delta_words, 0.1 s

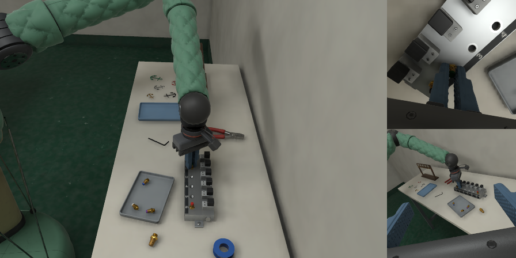R -356 336 260, 64 19 74, 74 9 -67, 110. L 28 716 729, 0 100 0, -85 0 -52, 9. Camera 1563, 3 62 78, 100 -5 0

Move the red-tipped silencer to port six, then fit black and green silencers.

R tipaway 0 L right 0 open 15
